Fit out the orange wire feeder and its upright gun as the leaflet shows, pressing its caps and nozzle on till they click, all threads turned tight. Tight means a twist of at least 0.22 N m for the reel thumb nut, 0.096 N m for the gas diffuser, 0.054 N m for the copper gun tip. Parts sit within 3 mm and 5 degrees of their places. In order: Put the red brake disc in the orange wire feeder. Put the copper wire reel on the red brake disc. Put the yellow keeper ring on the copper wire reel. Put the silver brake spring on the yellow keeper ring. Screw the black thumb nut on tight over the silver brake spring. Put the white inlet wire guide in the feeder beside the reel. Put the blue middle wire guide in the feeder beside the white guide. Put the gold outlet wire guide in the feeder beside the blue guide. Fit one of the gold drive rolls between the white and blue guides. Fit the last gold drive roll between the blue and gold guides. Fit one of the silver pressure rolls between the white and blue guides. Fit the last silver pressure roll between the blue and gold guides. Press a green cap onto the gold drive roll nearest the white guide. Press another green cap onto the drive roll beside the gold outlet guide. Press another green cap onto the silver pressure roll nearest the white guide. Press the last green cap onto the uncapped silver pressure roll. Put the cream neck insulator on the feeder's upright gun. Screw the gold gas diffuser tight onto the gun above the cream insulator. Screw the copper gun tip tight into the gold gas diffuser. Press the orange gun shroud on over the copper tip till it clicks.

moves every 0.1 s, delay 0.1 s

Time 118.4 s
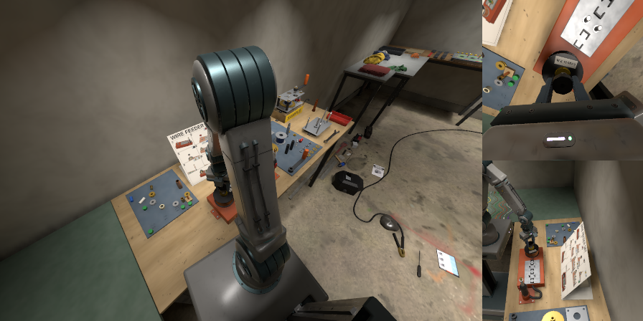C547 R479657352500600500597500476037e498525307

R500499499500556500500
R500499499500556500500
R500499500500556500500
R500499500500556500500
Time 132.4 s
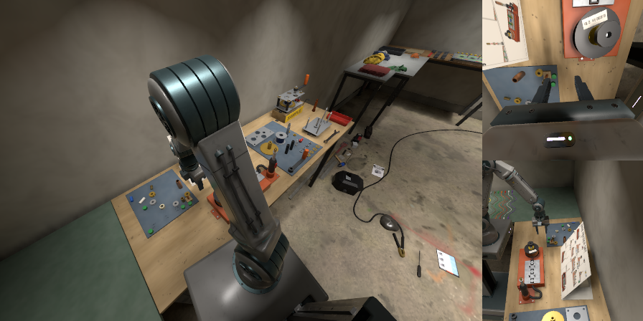C547 R450650353500600500575500434047e485527304

R472505501500480500500
R474506502500480500500
R474506501500480500500
R474505501500480501500
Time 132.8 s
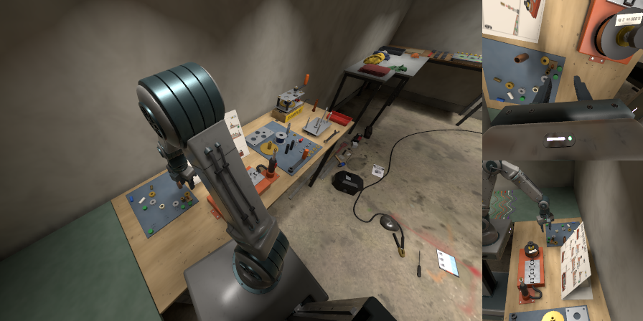C547 R439653353501600500590500457044e479530307

R474505501500480501500
R475505502500480500500
R475506501500480500497
R475506501500480500500
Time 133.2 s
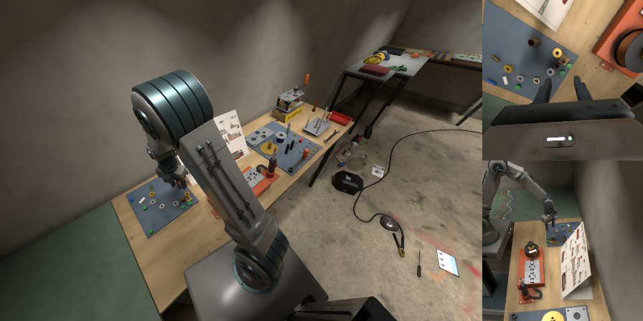C547 R428655354500600500599500484044e474534310

R475506501500480500500
R475506502500480500500
R474506502500480500500
R475506501500480500500
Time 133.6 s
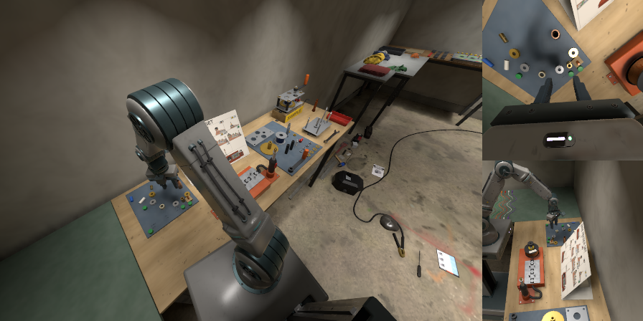C547 R418657354500600500599500512041e468538314

R475506501500480500500
R474507501500480501500
R474508501500480501500
R474508501500480500500
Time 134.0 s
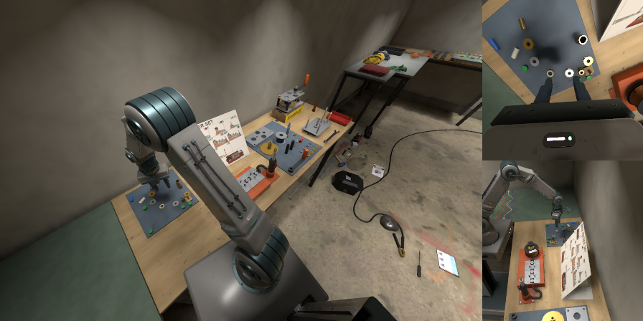C547 R408660354500600500592500540041e463543318

R473507501500480500500
R473508501500480500500
R472509501500480500500
R472510501500480500500
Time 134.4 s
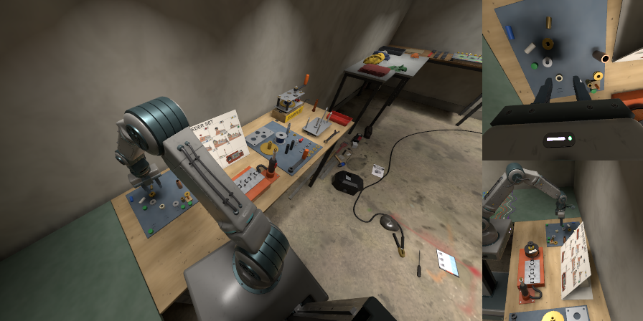C547 R397663355500600500577500564041e458550321

R471511501500480500500
R470512502500480501500
R469513501500480501500
R470515501500481500500
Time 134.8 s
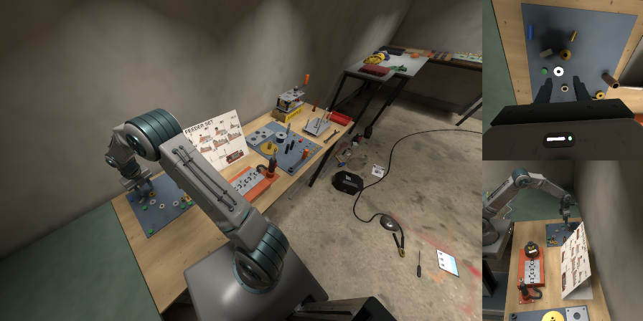C547 R385667355500600500556500583041e451558325

R474516501500484500500
R480516501500488500500
R486514501501493501500
R491512500
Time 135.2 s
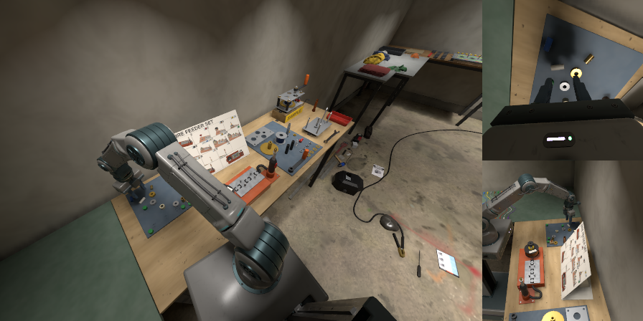C547 R375674355500600500536500593041e445569327

R496508500
R499505501500500500500
R500502501
R500501500
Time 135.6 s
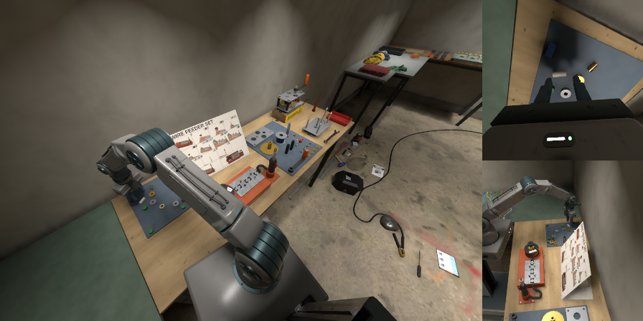C547 R372677355500600501534500594041e443573328

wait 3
R500500500
hold
hold
R499504497499500500505
R499509495
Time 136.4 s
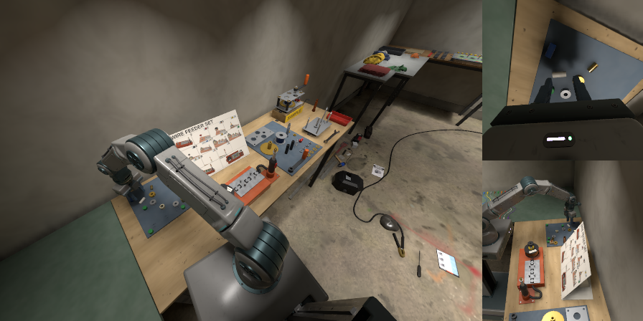C547 R372678355500600500533500594041e442573328

R499517494500501500500
R500521496
R500520498500501500500
R500514500
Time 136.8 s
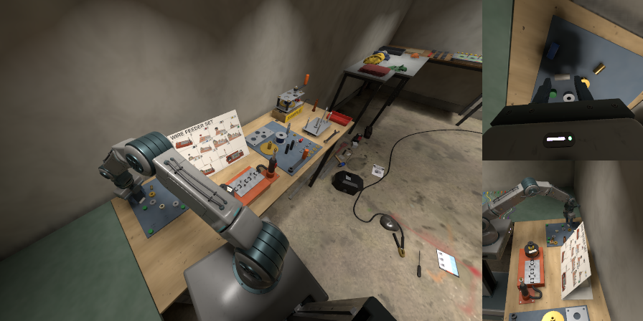C547 R372683353500600500534500594046e441576328

R500508500
R500504500
hold
hold
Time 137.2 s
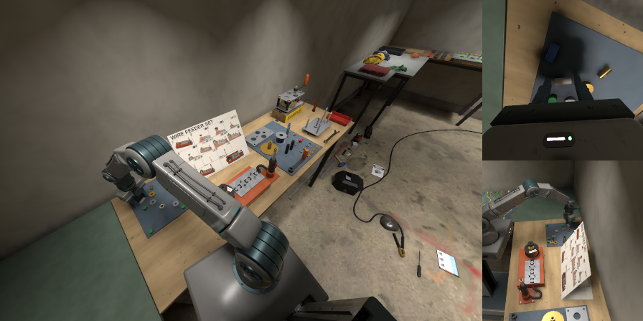C547 R372688353500600500535500594046e440579328

R500499500500500500473
hold
R500500500
hold
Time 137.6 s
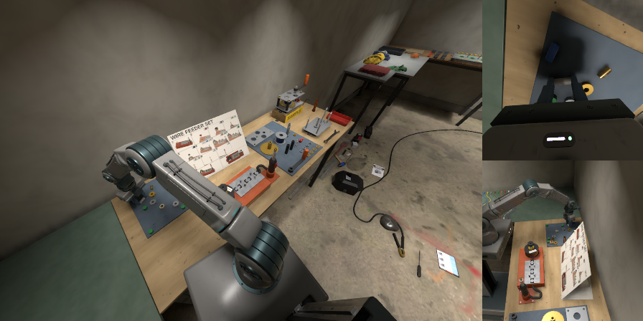C547 R372688353500600500535500594032e439579328

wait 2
R500493500
R501485500
R504474501
R510467503500501500500
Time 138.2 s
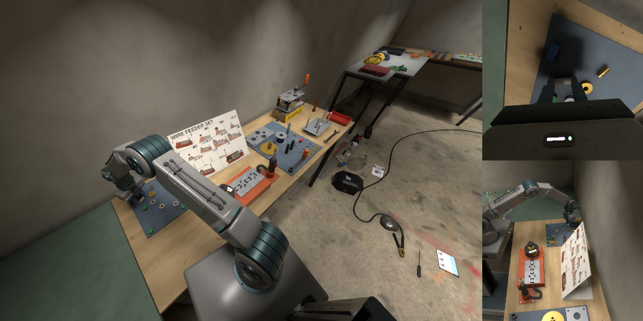C547 R372685353500600500535500594032e440577328

R522462507500503500500
R533463510500504500500
R544469514500505499500
R549477515499505499500
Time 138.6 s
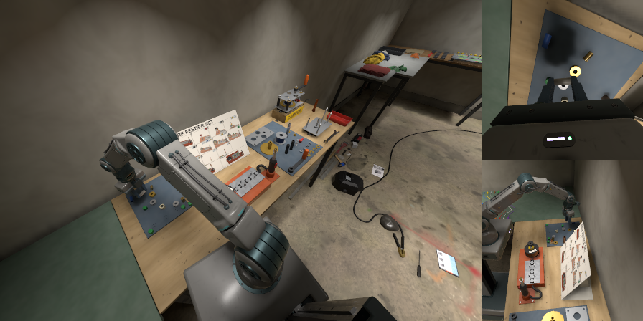C547 R379671356499600500538500593032e448564327

R552484516499505499500
R553488516500505500500
R554491516500505500500
R554493515500506500500
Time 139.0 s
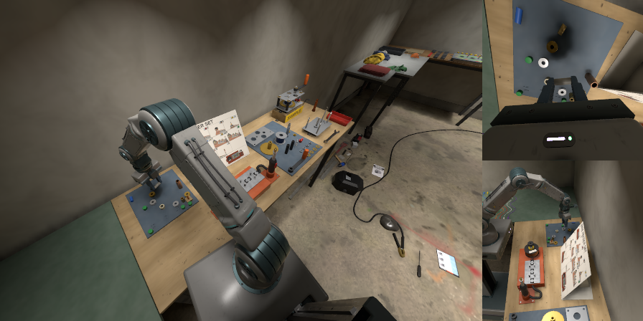C547 R400664362500600500544500590032e461552328

R554494513500506499500
R555493511500506499500
R555493509500506500500
R556493507500506500500
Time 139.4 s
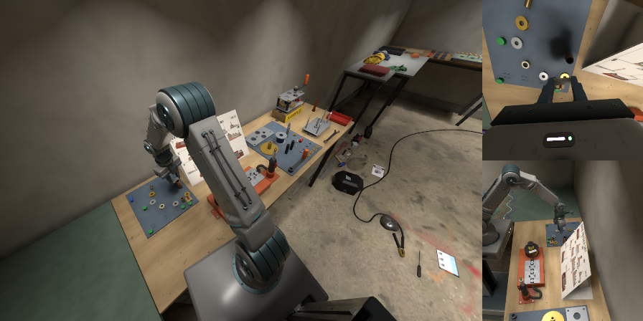C547 R421661368500600500551500586032e474543328

R556493505499506500500
R555493503499506499500
R556493501500506500500
R556493499500506500500
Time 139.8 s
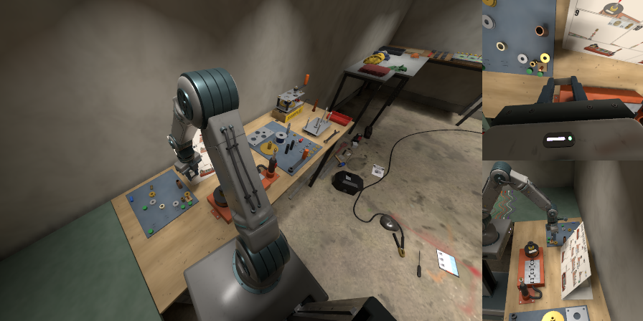C547 R444658371500600499559501581032e486536326

R556493497500506500500
R556494496500506499500
R556497494500505499500
R555501494500505499500
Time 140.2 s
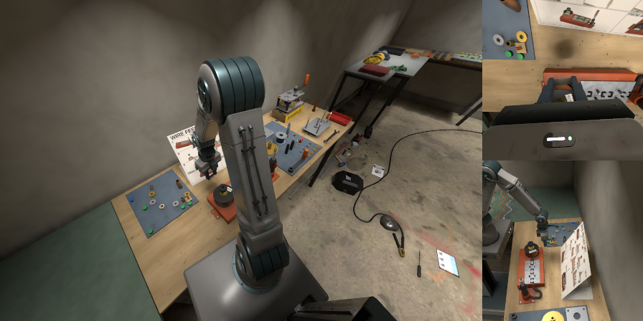C547 R466656370500600500565500576032e497530321

R554509494500505500500
R550517495500504500500
R538524496499503500500
R525526498500503499500
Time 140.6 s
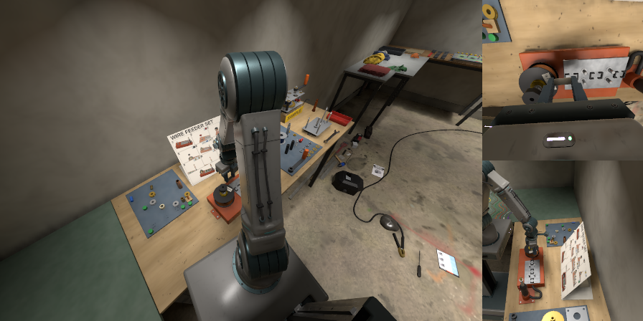C547 R488659368499600500570500572032e505528319

R512523500
R504517499
R501510500500500500500
R500506500
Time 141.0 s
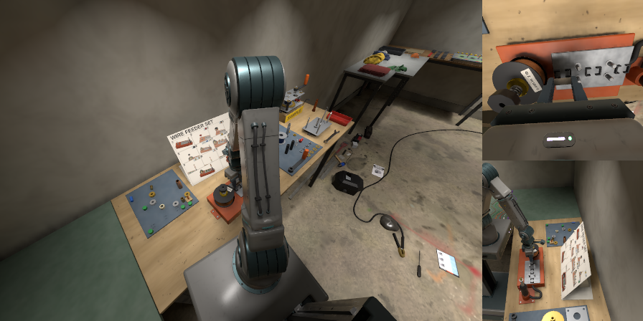C547 R495668367500600500572500570032e506532327

hold
R500501500
hold
hold
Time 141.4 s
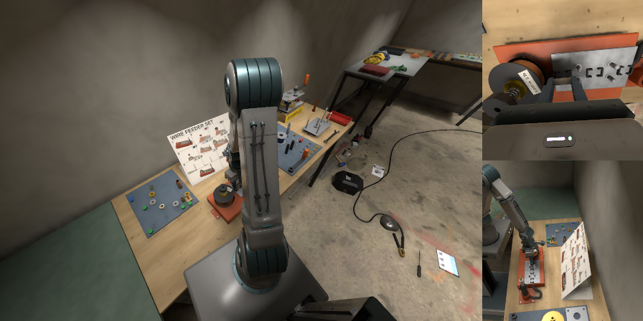C547 R495669367500600500572500570032e506533328

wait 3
R500503500
R500505500
R500507500
R500507501
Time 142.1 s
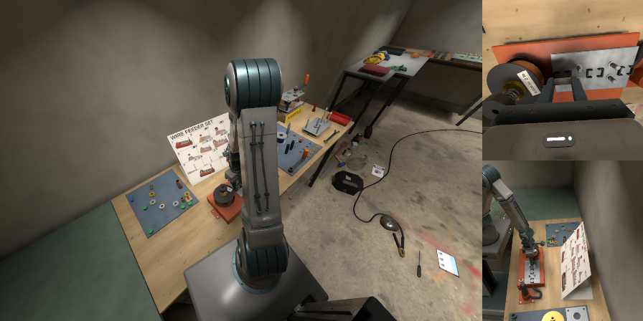C547 R495671367500600500572500570032e506533329

R500507500
R500506500
R500505500
R500504500
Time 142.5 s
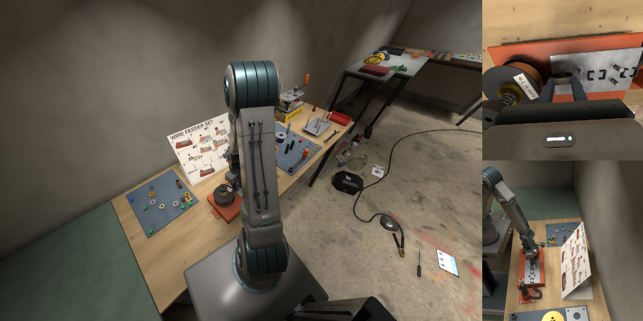C547 R495673367500600500572500570032e505535331

R500504500
R500504500
R500503500
R500503500
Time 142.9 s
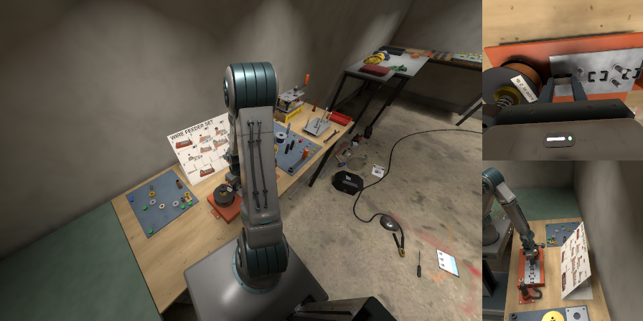C547 R495675367500600500572500570032e505536333

hold
hold
hold
R500500500500500500510
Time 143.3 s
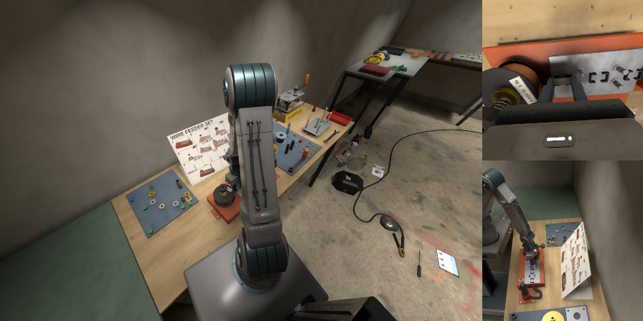C547 R495676367500600500572500570032e505536334

R500499500
R500494500
R500486501
R501477505500499500500
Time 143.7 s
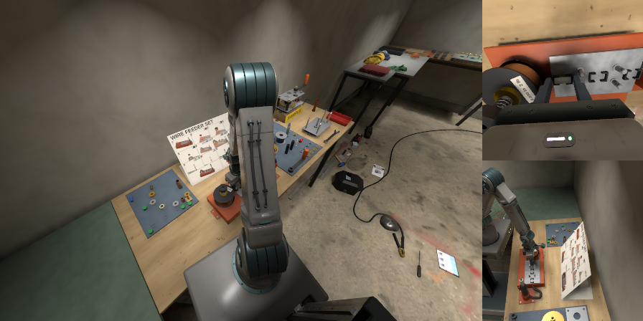C547 R495674367500600500572500570042e505536333

R499471509500497500500
R482472508500493500500
R462476503500489500500
R448483499500487500500
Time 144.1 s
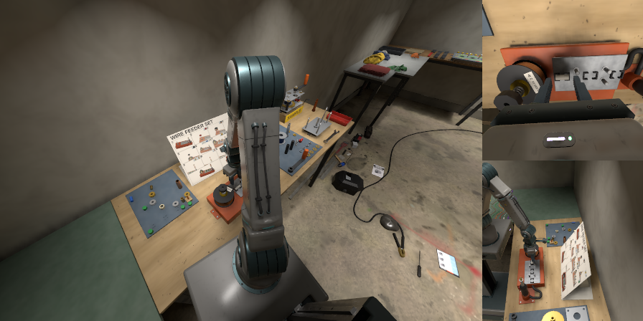C547 R490664370500600500567500574042e506531326

R445488497500486500500
R445491496500485500500
R445493495500485500500
R444495494500484500500
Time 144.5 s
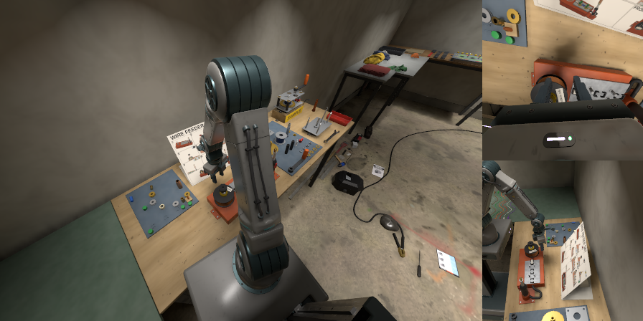C547 R469659369500600500551500586042e499531322

R444497494500484501500
R445498494500483501500
R445498494500483500500
R444499494500483500500
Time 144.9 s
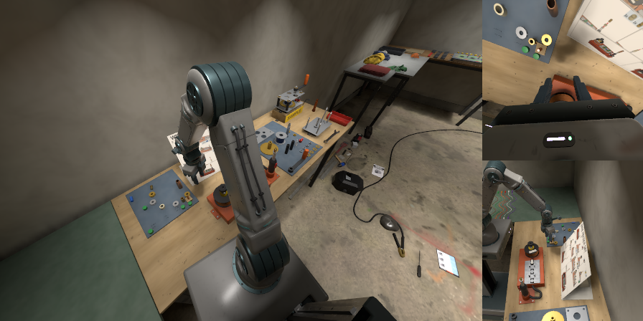C547 R446657366500600500530500595042e490533324

R444501494500482500500
R445503495500482501500
R445503495500482501500
R445504494500483500500
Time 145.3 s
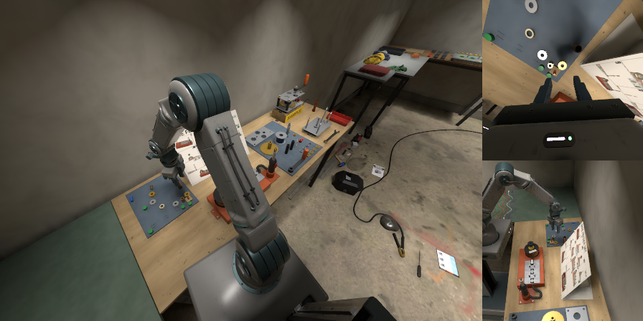C547 R424658363500600500505500600042e480539327

R444505494500483500500
R444507494500483500500
R445508494500483501500
R446509494500483501500
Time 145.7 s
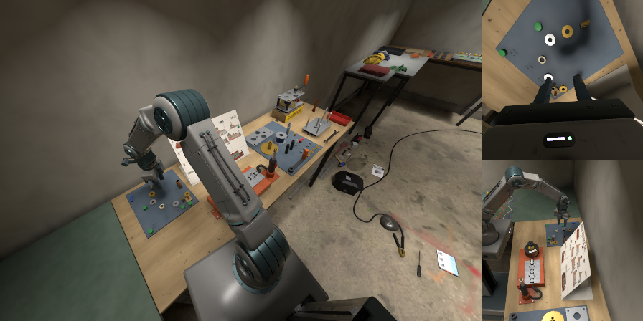C547 R402660360501600500481500598042e468548331

R446510494500484501500
R446511494500485500500
R446513494500486500500
R447516495501486501500
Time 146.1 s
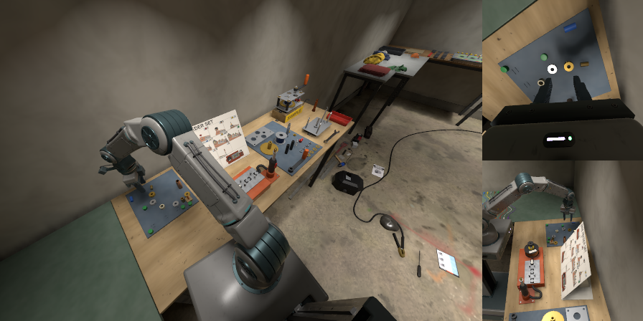C547 R380664358501600499460501592042e455561333

R450519495501487501500
R458521495500489501500
R469521496500492501500
R481517499
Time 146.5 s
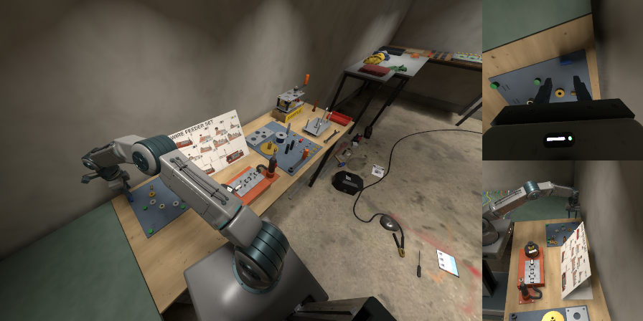C547 R361672355500600499445501584042e441580331

R490513500
R496509500500500500500
R499506500
R500502500
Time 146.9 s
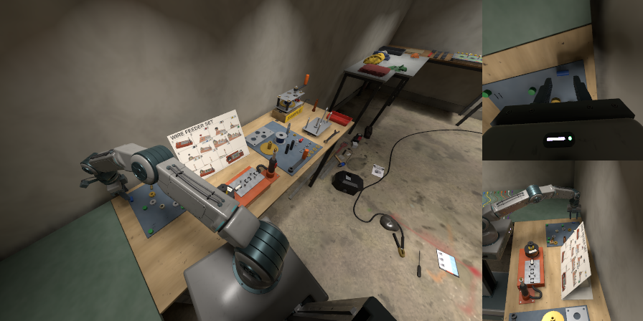C547 R357677355500600500443500582042e437589330

hold
hold
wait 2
R500505500500499500500
R500510500
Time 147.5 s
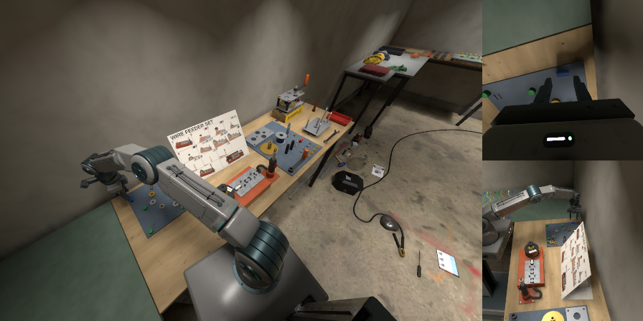C547 R357678355500600500443500582042e436589330

R500518500500498500500
R500521500500497500500
R500519500
R500514500
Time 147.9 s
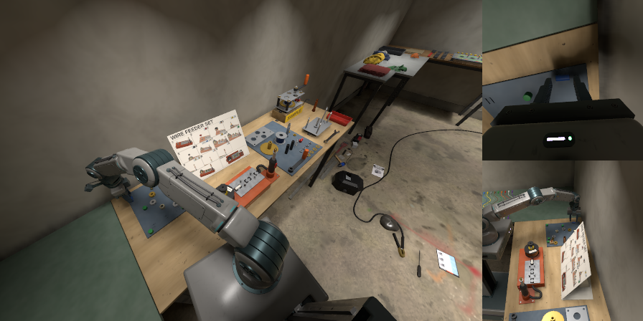C547 R357685355500600500441500581042e436593331

R500507500
R500504500
hold
hold
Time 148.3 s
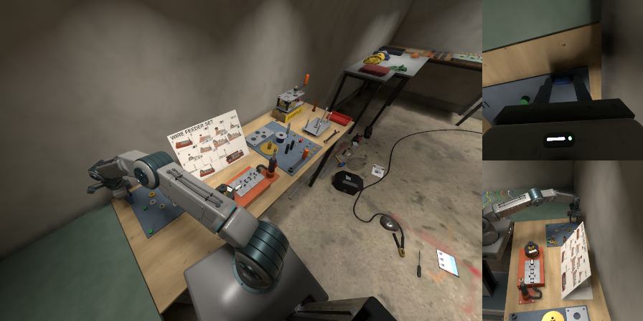C547 R357688355500600500441500580042e435596331

R501500500500500500472
hold
hold
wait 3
R500493500
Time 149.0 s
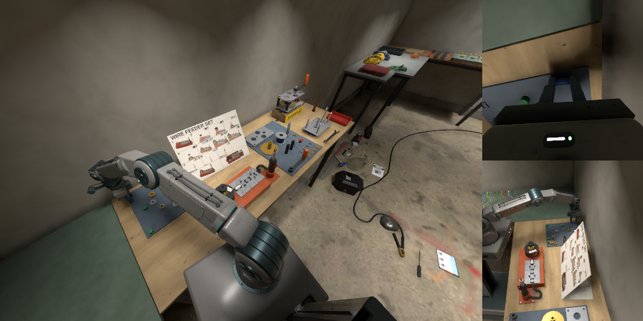C547 R357688355500600500441500580028e435596331

R502486500
R512478501500502501500
R525476503500504500500
R539477507500508500500
